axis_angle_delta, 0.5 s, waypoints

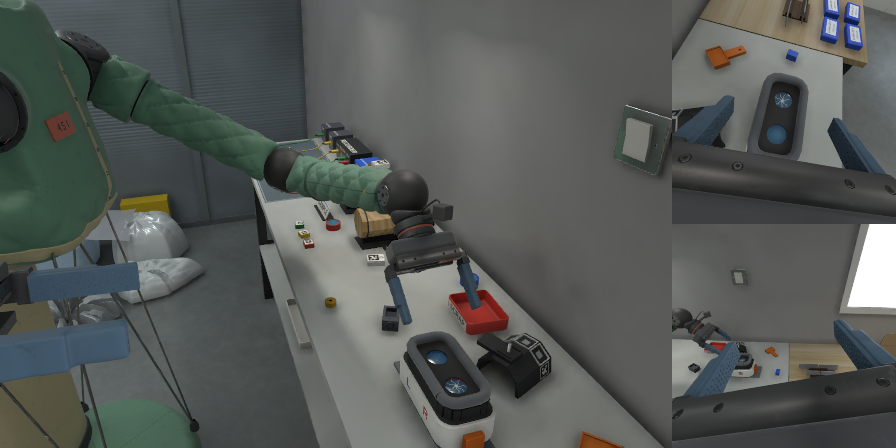R 502 -722 478, 96 27 -7, 28 -93 24, 110. L 822 -336 178, 20 -73 -65, -97 -26 -1, 110. Base. Camera 642 -1006 674, 2 89 -45, 100 -3 -2

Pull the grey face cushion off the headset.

right position: 0.0 0.1 0.0; rotation: -0.65 -0.73 0.21 0.1
left position: -0.5 -3.8 -3.1; rotation: 0.86 0.31 -0.40 4.6
base: 0.0 0.0 0.0
